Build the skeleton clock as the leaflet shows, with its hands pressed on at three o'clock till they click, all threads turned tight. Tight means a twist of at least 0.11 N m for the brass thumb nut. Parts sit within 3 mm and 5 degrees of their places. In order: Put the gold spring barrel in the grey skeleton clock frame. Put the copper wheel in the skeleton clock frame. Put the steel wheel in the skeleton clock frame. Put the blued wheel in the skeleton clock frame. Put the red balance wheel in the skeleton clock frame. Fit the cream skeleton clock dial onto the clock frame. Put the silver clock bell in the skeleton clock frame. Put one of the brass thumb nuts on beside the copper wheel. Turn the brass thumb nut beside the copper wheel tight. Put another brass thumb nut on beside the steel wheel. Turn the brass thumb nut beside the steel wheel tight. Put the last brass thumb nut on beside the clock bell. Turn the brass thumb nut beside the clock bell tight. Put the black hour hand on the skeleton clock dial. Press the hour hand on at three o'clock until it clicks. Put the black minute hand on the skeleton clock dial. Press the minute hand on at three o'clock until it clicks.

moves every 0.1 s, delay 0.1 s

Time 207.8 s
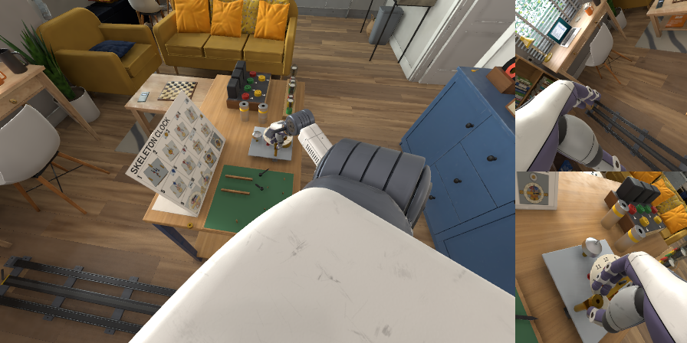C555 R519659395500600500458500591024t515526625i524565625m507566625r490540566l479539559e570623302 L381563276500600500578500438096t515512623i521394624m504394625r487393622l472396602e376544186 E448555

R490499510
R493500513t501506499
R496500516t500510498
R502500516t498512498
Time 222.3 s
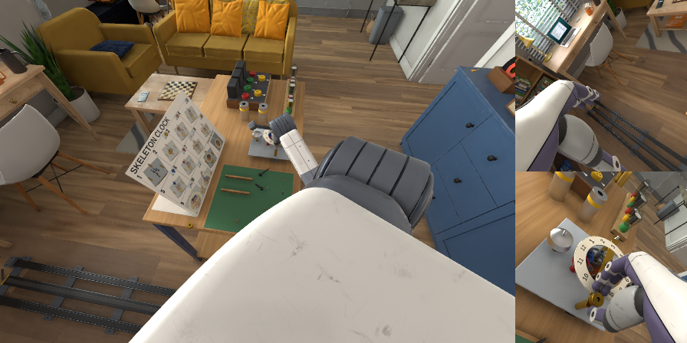C555 R520660394500600499515501599022t515528625i524565625m506565625r490540565l478539559e555630299 L380562276500600500578500438096t515512623i521394624m504394625r487393622l472396602e376544186 E448555

hold
hold
hold
hold
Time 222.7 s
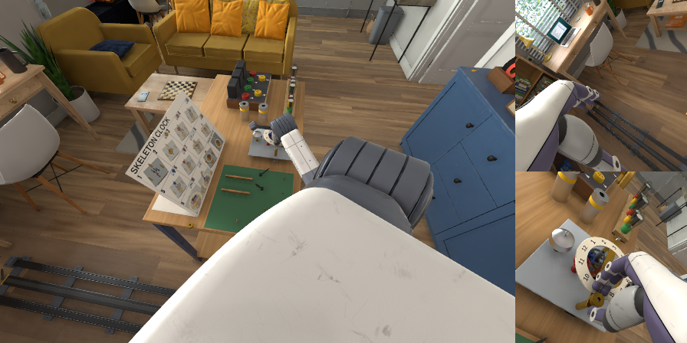C555 R521660394500600499514501599022t514528625i524565625m506565625r490540566l478539560e556630299 L381563276500600500578500438096t515512623i521394624m504394625r487393622l472396602e376544186 E448555

hold
hold
Rt501506500i500496501m500495500
R501500500
Rt500501500i500495500m500494500
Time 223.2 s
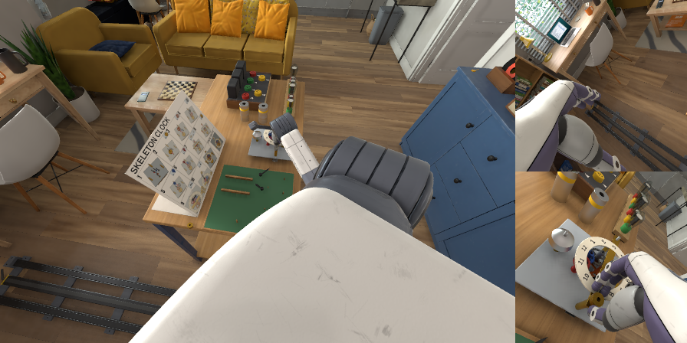C555 R521660394500600499514501599018t515530625i524563626m506562626r490540566l478539560e555630299 L381563276500600500578500438096t515512623i521394624m504394625r487393622l472396602e376544186 E448555

Ri500493499m500494499
Ri500493499m500499499
Rt501510498i499497499m500497498
Rt502520494i498495498m499493497r500501498l500501498
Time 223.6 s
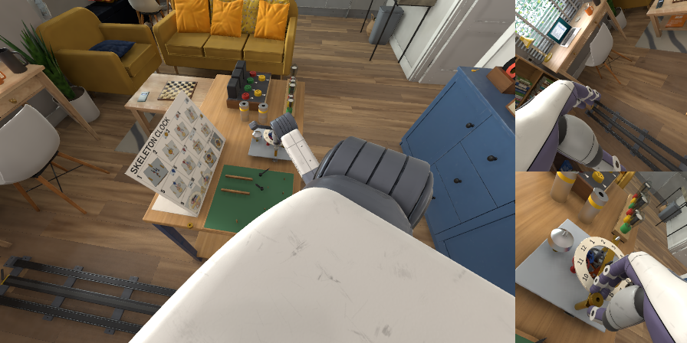C555 R521660394500600499514501599015t515529625i525558626m507559625r490540566l478539560e555630298 L381563276500600500578500438096t515512623i521394624m504394625r487393622l472396602e376544186 E448555

Rt502524492i498493497m499491496r500500497l501500497
R500500500500503500500t502521493r500500497l501501497
R500501501500509500500i498491496r500500497l501501497
R500501501500517500500r500500497
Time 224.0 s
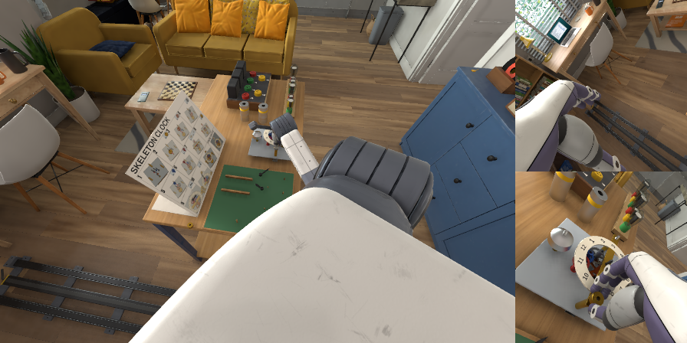C555 R521660394500600499517501599012t515532625i524559625m506559625r490540563l479540556e555630299 L381562276500600500578500438096t515512623i521394624m504394625r487393622l472396602e376544186 E448555

R500500501500527500500t502522493i498491497m500490496r500500497l500500498
R500500501500537500500t504524491i498490496m500489495r500500497l500500498e459505508
R500500501500548499500t506527490i498489496m499488494l500500498
R500501501500554499500t508528489m499486494r500501497l500501498
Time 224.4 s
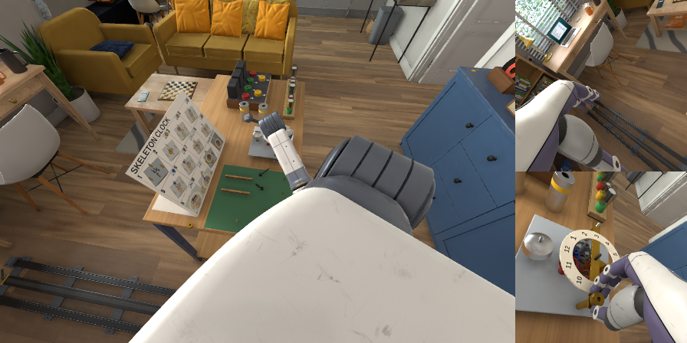C555 R521660394499600500556501583011t510532624i524557625m507559625r490540559l479540554e543633300 L381563276500600500578500438096t515512623i521394624m504394625r487393622l472396602e376544187 E448555

R500500501500557500500t511528490l500501498
R500500501500553500500t515527490i497490496m499487494e452486529
R499499501500545499500t517526490r500501499l500501499
R499499501499531499500
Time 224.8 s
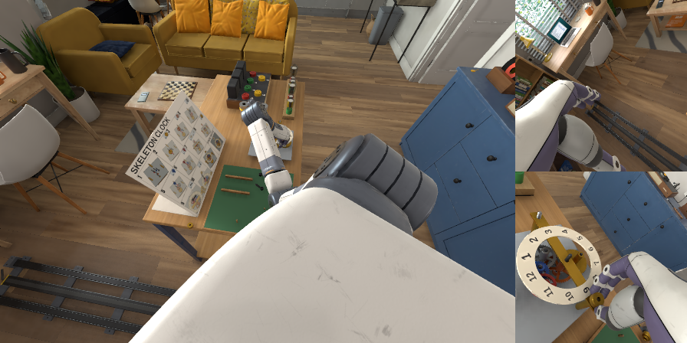C555 R521660394499600500597501523008t506535623i525557625m507558625r490541557l478541551e521630309 L381563276500600500578500438096t515512623i521394624m504394625r487393622l472396602e376544187 E448555

R499499502500515500500t519525490i497488495m498487493r499501499
hold
Rt521524491i496486495m499489495r500501499
hold
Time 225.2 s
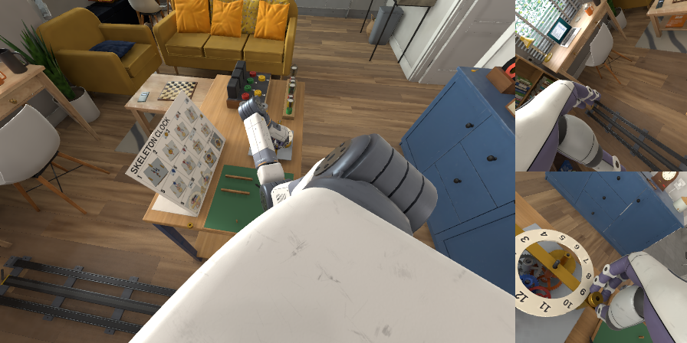C555 R521660394500600500600500503005t506537623i525558625m505555624r490542556l478542551e515627313 L381563276500600500578500438096t515512623i521394624m504394625r487393622l472396602e376544187 E448555

Rt515518494i496489496m500493497r500501500
R500500502t506506499i499496499m500498499r499500500
R500500502500500501500t499499500i501500500m500501500
R500500501t500497500i501502500m500504500r500499500
Rt501495499i501505499m500505499
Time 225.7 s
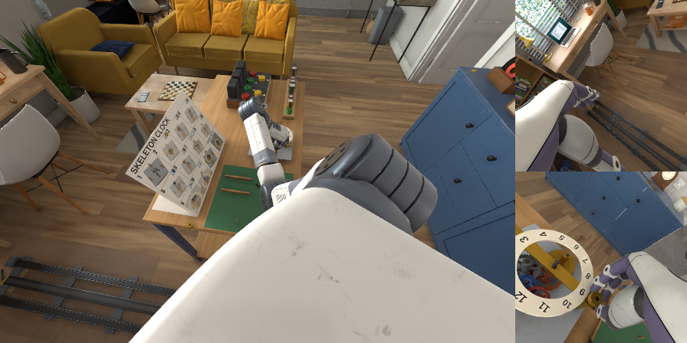C555 R521660394500600500600500503007t505536623i525559626m506556625r489543556l478542551e515627313 L381563276500600500578500438096t515512623i521394624m504394625r487393622l472396602e376544187 E448555

R500499500t506493501i500507499m500508500r500499504l501498502
R500497500t509493501i499504500r500499504l500499503
R500490500t508497501m500504501r500499507l501498506
R500482500t504500501l500499504
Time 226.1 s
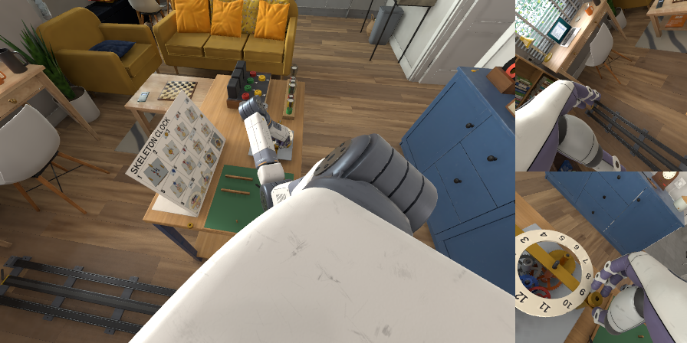C555 R521660393499600500600501503022t510528623i525566625m506564624r490541559l478541553e515627313 L381563276500600500578500438096t515512623i521394624m504394625r487393622l472396602e376544186 E448555

R500472500i499500500r500500504l500500502
R500465500r500500502l500500502e493494508
R500465501t501500500r500500502l501499502e483492506
R500470500l501499502e478492504
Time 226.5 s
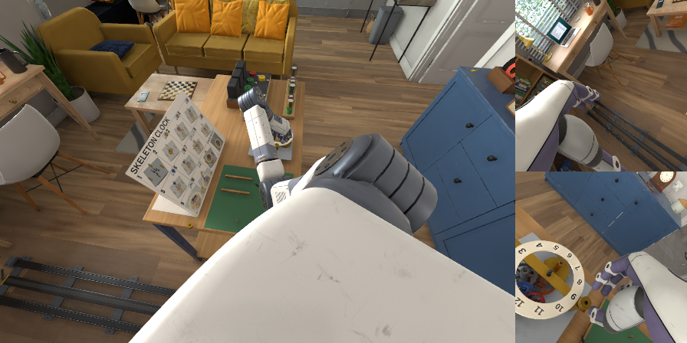C555 R521649393499600500600501503022t514528624i524565625m506565625r490540564l478540557e514626315 L381563276500600500578500438096t515512623i521394624m504394625r487393622l472396602e376544186 E448555

R500482500e484495502
R500493500l500500501
hold
hold
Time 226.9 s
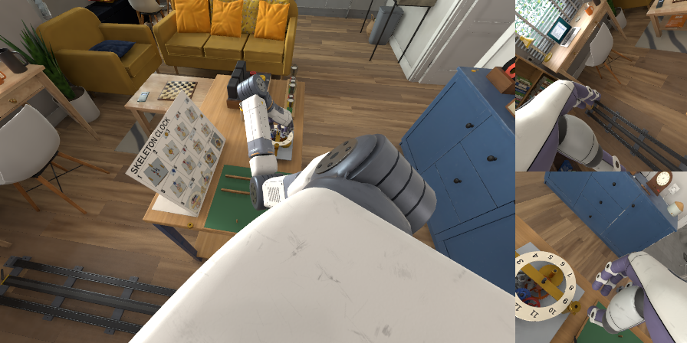C555 R521641394499600500600501503022t515528624i524565625m506565625r490540566l479539559e508623316 L381563276500600500578500438096t515512623i521394624m504394625r487393622l472396602e376544186 E448555

hold
hold
R499500500
hold
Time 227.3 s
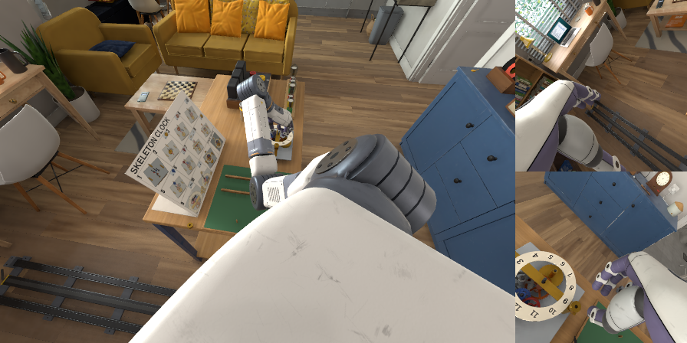C555 R521641394499600500600501503022t515528624i524565625m506565625r490540566l478539560e508623316 L381563276500600500578500438096t515512623i521394624m504394625r487393622l472396602e376544186 E448555

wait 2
Rt500499501i500502501
Rt500491502i499512503m500493496
Rt500477502i497526502m499479477
Rt500467499i495533498m500478459
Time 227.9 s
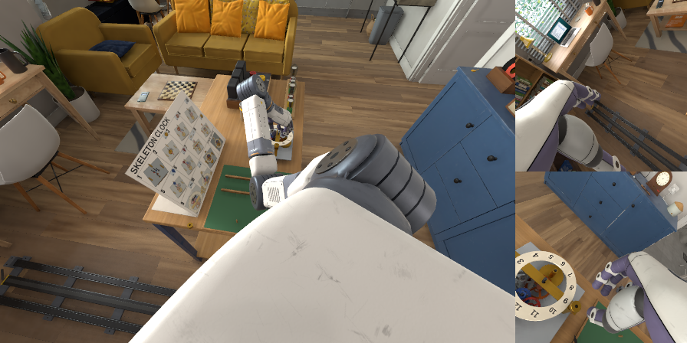C555 R521641394499600500600501503026t515525625i524570627m506563624r490540566l478539560e508623316 L381563276500600500578500438096t515512623i521394624m504394625r487393622l472396602e376544186 E448555

Rt500470497i493526496m500489463
Ri494514496m501500476
Rm501501490
Rm501500495
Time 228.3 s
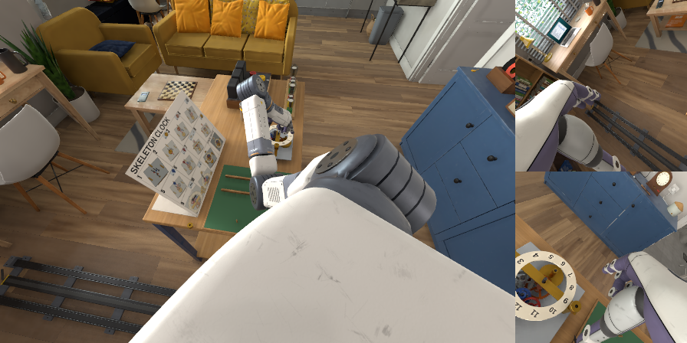C555 R521641394499600500600501503068t515490624i516604624m506543580r490540566l478539560e508623316 L381563276500600500578500438096t515512623i521394624m504394625r487393622l472396602e376544186 E448555

hold
R500499499t500508501i500496501
R504495492500495500500t500516501i500488501
R508490483500490500500t500515501i500489501
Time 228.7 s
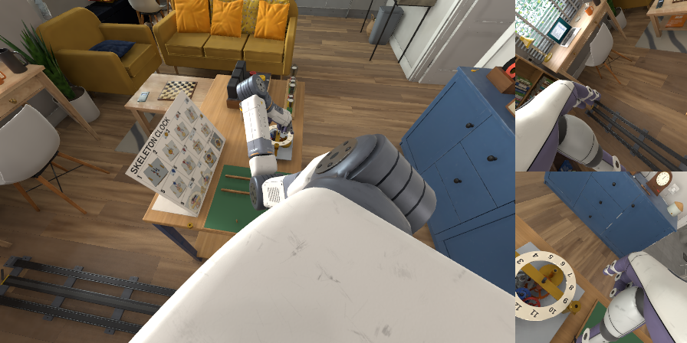C555 R521641393499600500600501504063t515493624i515599626m507543575r490540566l478539560e508623316 L381563276500600500578500438096t515512623i521394624m504394625r487393622l472396602e376544186 E448555

R513490474500485500500t500512500i500492499e513516474
R516493468500482500500t500513500i500492499e518519466
R517497464500481499500t500513500i500490500e524519461
R517498464500481499500t500512500i500488500e528517460
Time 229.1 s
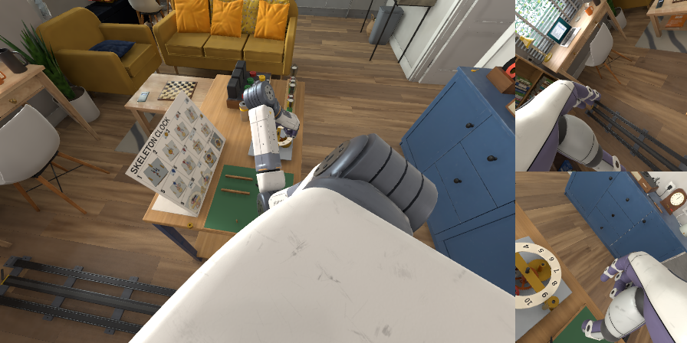C555 R526637382499600500597501525038t515511624i515586625m507543575r490540566l478539560e513629307 L381563276500600500578500438096t515512623i521394624m504394625r487393622l472396602e376544186 E448555

R517500465500480500500t500509500i500488500
R518501466500480500500t500504500
R517504465500480500500t500504499i500494499m500500499l500500499
R517507466500481500500t501501500i500496500l501500500e532505453
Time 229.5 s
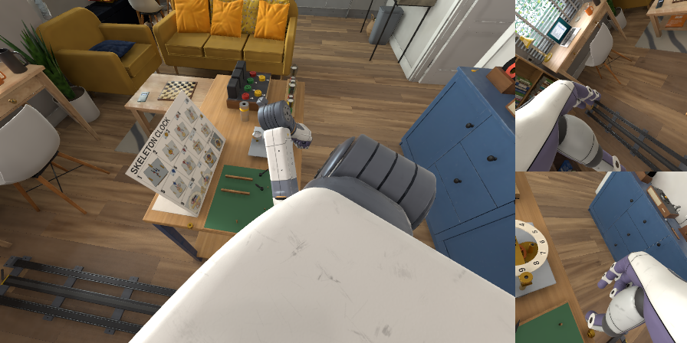C555 R533638368500600501586500551022t515521624i515573626m507543575r490540566l478539560e524635290 L381563276500600500578500438096t515512623i521394624m504394625r487393622l472396602e376544186 E448555

R516513468500481500500t500504499i500495499e545501451
R515518470500481500500t501513497i501486497m500500497r500500498l500501498e558494451
R514524474500481500500t500502500i500497500m499500500r500499500l500501500e565485452
R512529478500481500500t501509498i501491498m500500499r500500499l500500499e567477456
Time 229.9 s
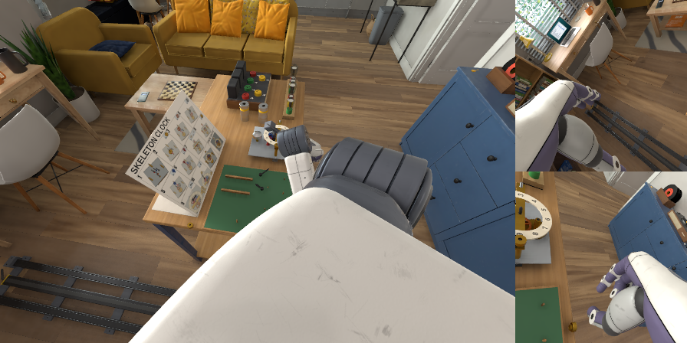C555 R540643355500600501569500572008t515530623i516562624m507543572r490540565l479539558e542636270 L381563276500600500578500438096t515512623i521394624m504394625r487393622l472396602e376544186 E448555

R509534482500480500500t499494502i499507502m500500502r500500501l500500501e567470463
R506537486500480500500e564466473
R504539490500480500500r500500501e560463486
R503540493500480501500t500497500e556463498
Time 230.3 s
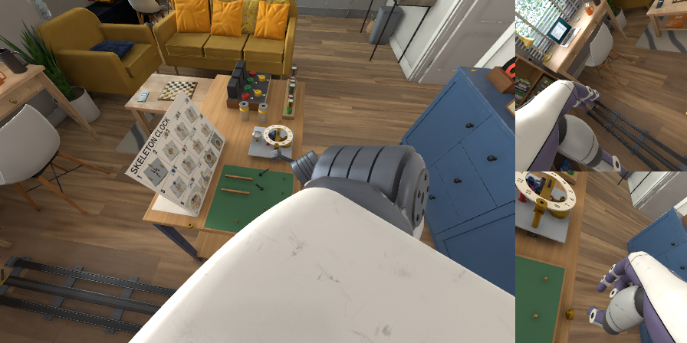C555 R543657349500600501547499588015t515526624i515568625m506543574r490540566l478539559e568625255 L381563276500600500578500438096t515512623i521394624m504394625r487393622l472396602e376544186 E448555

R503538496500482501500e550465510
R502533498500484500500e537473514
R501522499500489500500
hold
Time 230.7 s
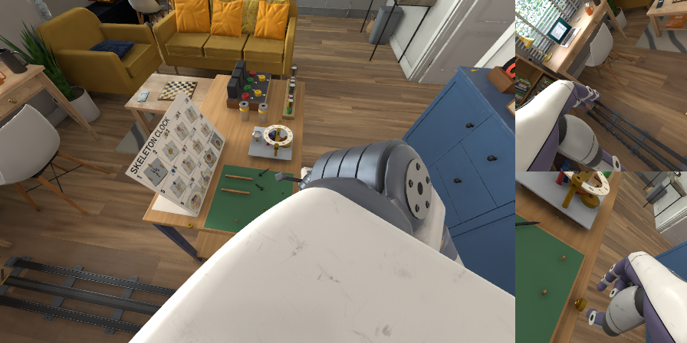C555 R544671347500600500524500597017t515524624i515569626m506543574r490540566l478540559e588611257 L380562276500600500578500438096t515512623i521394624m504394625r487393622l472396602e376544186 E448555

hold
hold
hold
hold
hold
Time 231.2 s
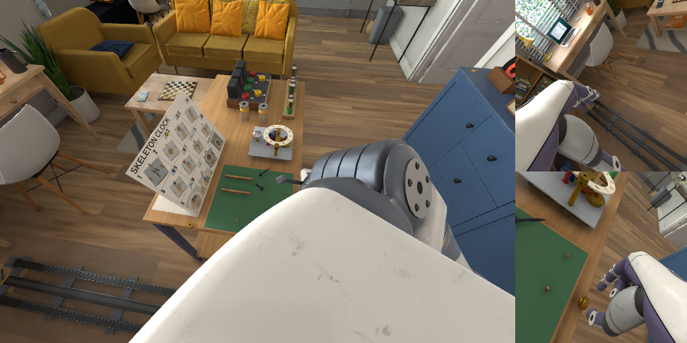C555 R544672347500600500522500598017t515524624i515569626m506543574r490540566l478540559e590610258 L381563276500600500578500438096t515512623i521394624m504394625r487393622l472396602e376544186 E448555

R500500501
hold
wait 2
R501509500500501500500
R501517500500502500500
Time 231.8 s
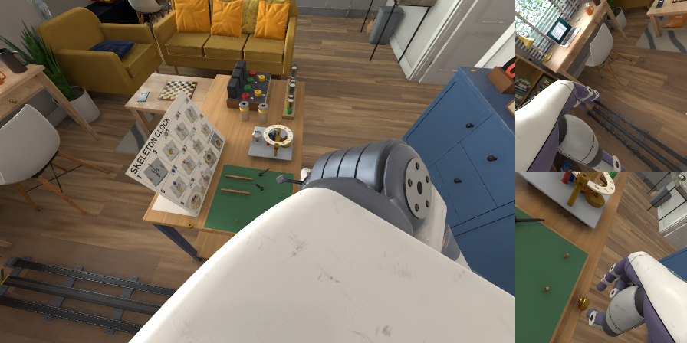C555 R544672347500600500522500598017t515524624i515569626m506543574r490540566l478540559e590610258 L381563276500600500578500438096t515512623i521394624m504394625r487393622l472396602e376544186 E448555

R501520500
R500517500
R500514499e499501503
R499510500e503499506
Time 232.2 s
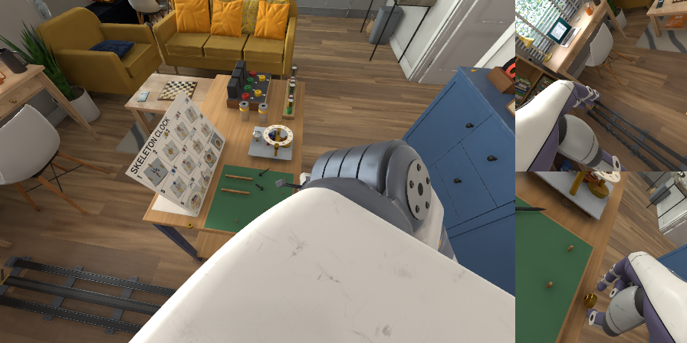C555 R544680347500600500524500597017t515524624i515569626m506543574r490540566l478540559e587613257 L381563276500600500578500438096t515512623i521394624m504394625r487393622l472396602e376544186 E448555

R501505500e504498505
R500502500
hold
hold
hold
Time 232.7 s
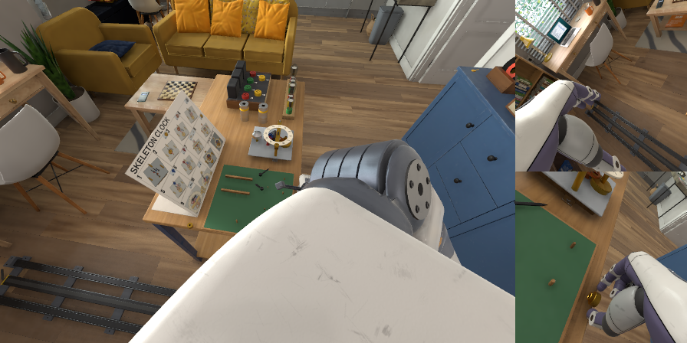C555 R544682347500600500524500597017t515524624i515569626m506543574r490540566l478540559e588612258 L381562276500600500578500438096t515512623i521394624m504394625r487393622l472396602e376544186 E448555

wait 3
R500500499t500505500i500494500
hold
Rt500505500i500493499
Rt500504500i501493499
Rt500504500i500496500
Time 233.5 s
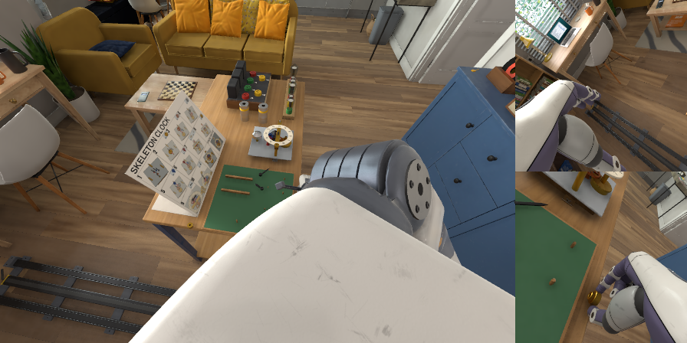C555 R544682347500600500524500597010t515529624i515563626m506543574r490540566l478540559e588612258 L381562276500600500578500438096t515512623i521394624m504394625r487393622l472396602e376544186 E448555

Rt501500500i500499500
Rm500500499r500500499
Rt500500499l501500499
R500500500m500500498
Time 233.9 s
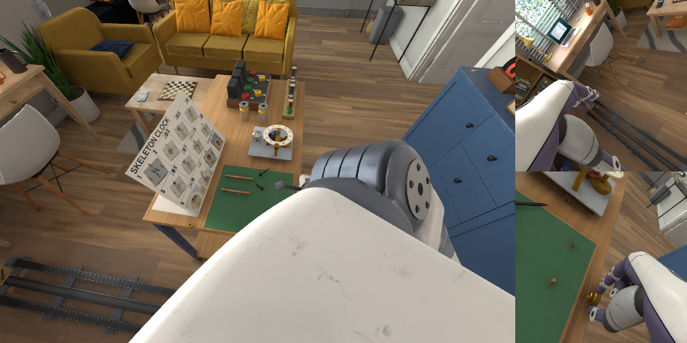C555 R544682347500600500524500597009t515528625i515562626m506543574r490540566l478540559e588612258 L381562276500600500578500438096t515512623i521394624m504394625r487393622l472396602e376544186 E448555

R500499500
R499497500t500502500i500499500r500500499
R499495500
R499493501
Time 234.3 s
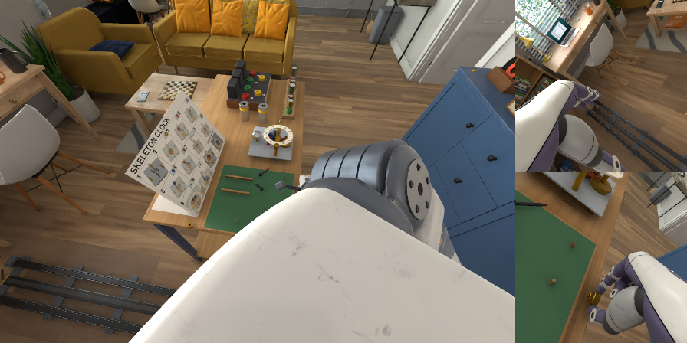C555 R544681346500600500524500597010t515528624i515562626m507544572r490540565l479540558e588612258 L381562276500600500578500438096t515512623i521394624m504394625r487393622l472396602e376544186 E448555

R498491501
R497490501i500498499
R495489501
R492489501
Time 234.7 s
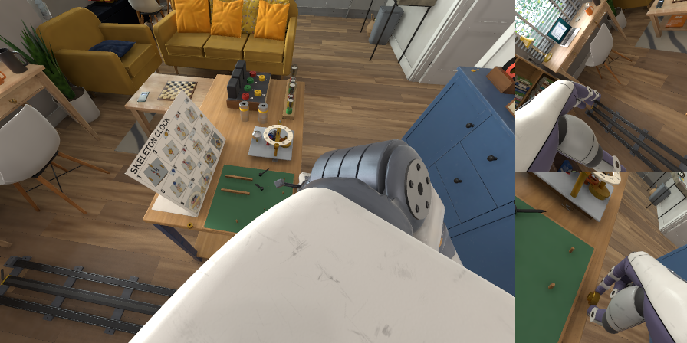C555 R543678347500600500524500597009t515529624i515562626m507543572r490540564l479540558e588612258 L381562276500600500578500438096t515512623i521394624m504394625r487393622l472396602e376544186 E448555

R488490502
R485491502
R482492503
R483492503e493508510
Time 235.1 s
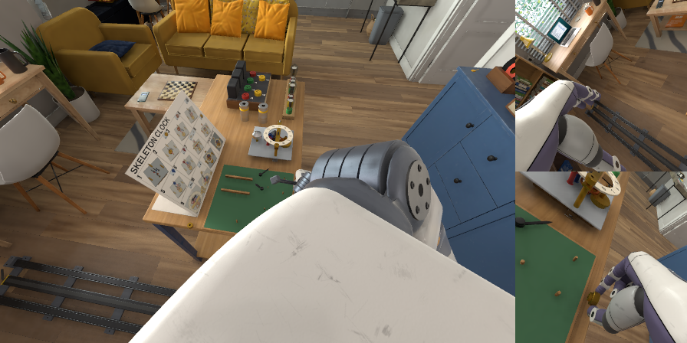C555 R539674347500600500524500597009t515528624i515561625m507543572r490540564l479540558e587614260 L381562276500600500578500438096t515512623i521394624m504394625r487393622l472396602e376544186 E448555

R485492503
R489493502
R492495501
R496497500
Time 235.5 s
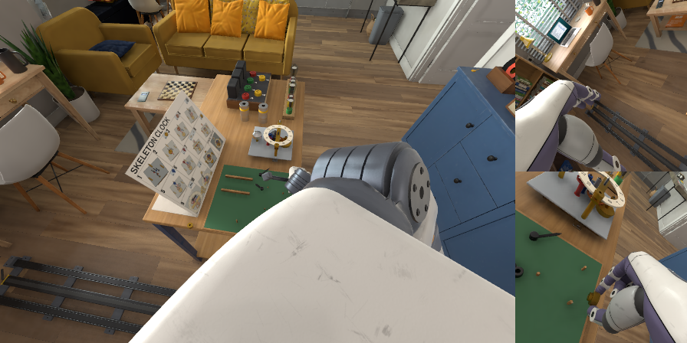C555 R533671348500600500524500597009t515528624i515561625m507543572r490540564l479540558e584617263 L381563276500600500578500438096t515512623i521394624m504394625r487393622l472396602e376544186 E448555

hold
hold
hold
R498496502500499495500
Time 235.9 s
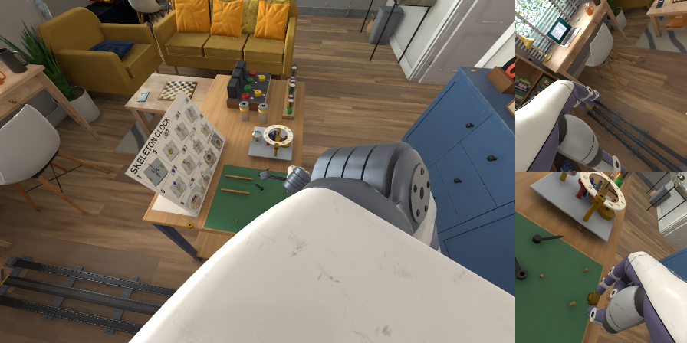C555 R532670349500600500524500597009t515528624i515561625m507543572r490540564l479540558e584617264 L381563276500600500578500438096t515512623i521394624m504394625r487393622l472396602e376544186 E448555

R496493504499498490500
R493494506499498486500
R492498506499497485500
R491500507498497484500
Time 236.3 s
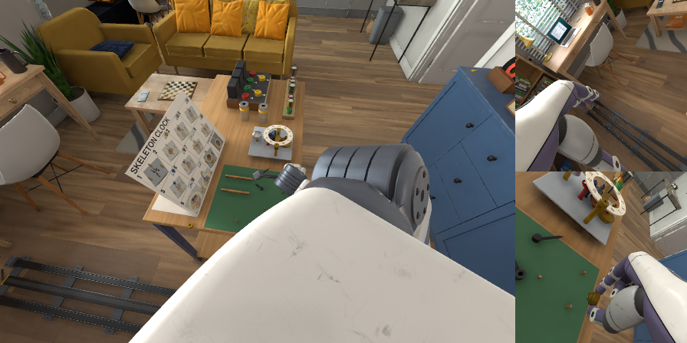C555 R530668350514599500521497598009t515528624i515561625m507543572r490540564l479540558e581620268 L381563276500600500578500438096t515512623i521394624m504394625r487393622l472396602e376544186 E448555

R492500507498497484500
R492500508498497484500
R492501507498497484500e485508526
R492502507498497484500e484507526
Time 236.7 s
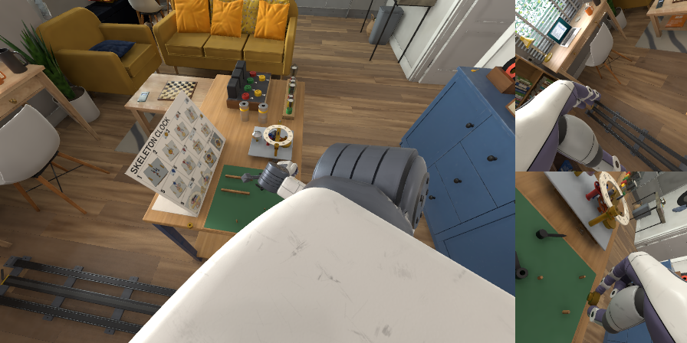C555 R528668353536593498516496599009t515528624i515561625m507544572r490540564l479540558e575625278 L381563276500600500578500438096t515512623i521394624m504394625r487393622l472396602e376544186 E448555

R492504507498497484500e483507524
R493505506497497484500e482506521
R493506505497498484500e482506519
R494508505497498484500
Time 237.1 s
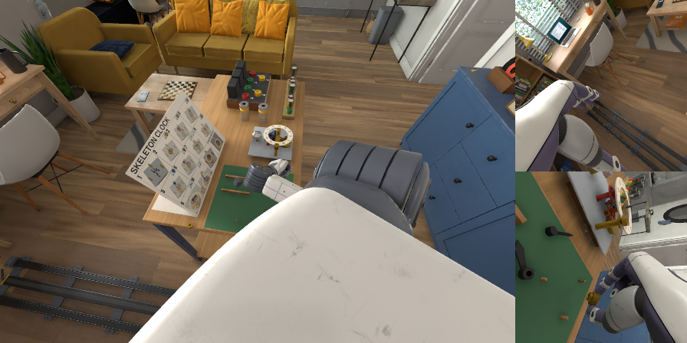C555 R526669355556583497511496599009t515528624i515561625m507544572r490540564l479540558e568627288 L381563276500600500578500438096t515512623i521394624m504394625r487393622l472396602e376544186 E448555

R495509504498497484500
R496509504497497484500e480506508
R496509503497498485500e477508500
R496510501497498485500e474509495
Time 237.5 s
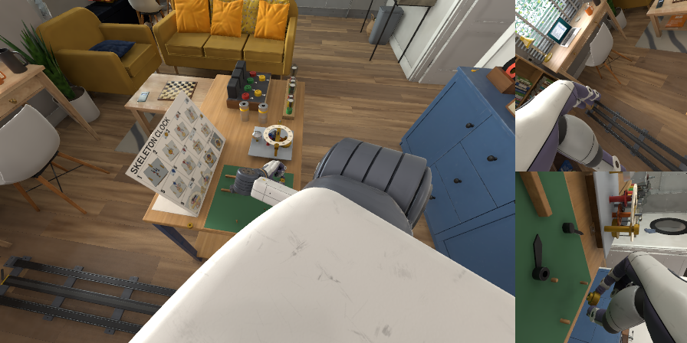C555 R525672357573568496507498600009t515528624i515561625m507544572r490540564l479540558e561630294 L381563276500600500578500438096t515512623i521394624m504394625r487393622l472396602e376544186 E448555

R497511500497498485500e476509494
R498512500497498486500e477508493
R499512500498499489500e479506492
R500512500499499493500e486504494
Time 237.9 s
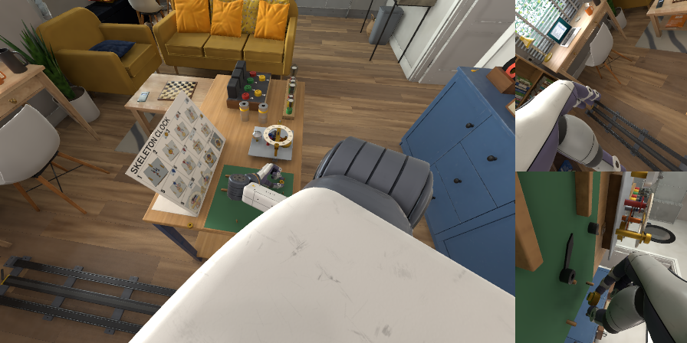C555 R524676357586551496504501600009t515528624i515561625m507544572r490540564l479540558e551633292 L381563276500600500578500438096t515512623i521394624m504394625r487393622l472396602e376544186 E448555

R500510500
R499506500
R497502500
R496501500
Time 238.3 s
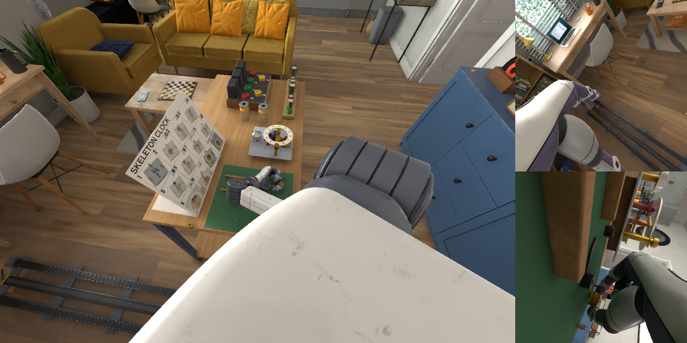C555 R524679358588548496504501600009t515528624i515561625m507544572r490540564l479540558e547634290 L381563276500600500578500438096t515512623i521394624m504394625r487393622l472396602e376544186 E448555

R496501500
hold
hold
hold
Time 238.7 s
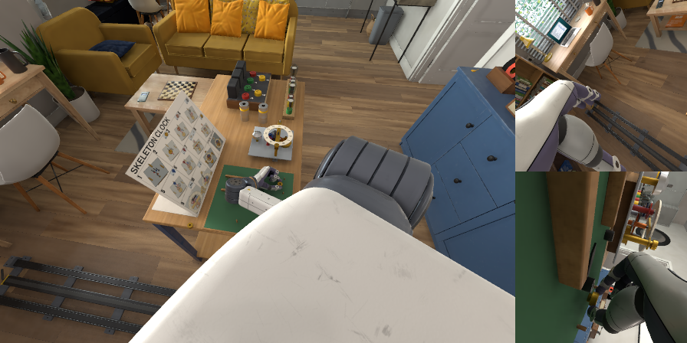C555 R523680358588548496504501600009t515528624i515561625m507544572r490540564l479540558e546634290 L381563276500600500578500438096t515512623i521394624m504394625r487393622l472396602e376544186 E448555

Rt500501500i500499500
Ri500499500
Rt500499500i500501500
Rt500497500i500503500
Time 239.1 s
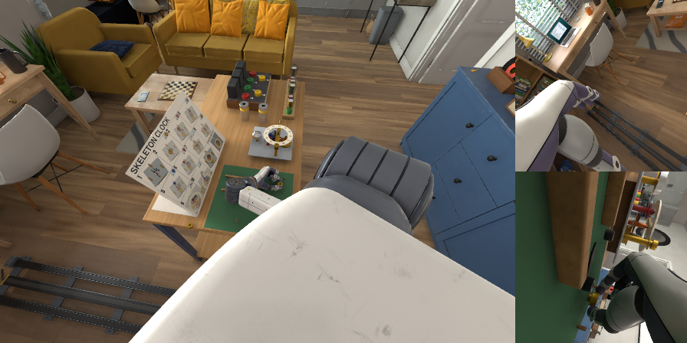C555 R523680358588548496504501600010t515528624i515562626m507543572r490540564l479540558e546634290 L381563276500600500578500438096t515512623i521394624m504394625r487393622l472396602e376544186 E448555

Rt500495500i500506500
Ri499507500m500500501r500500501l500500501
R500499500t500499500
Ri500502500m500500502r500500501
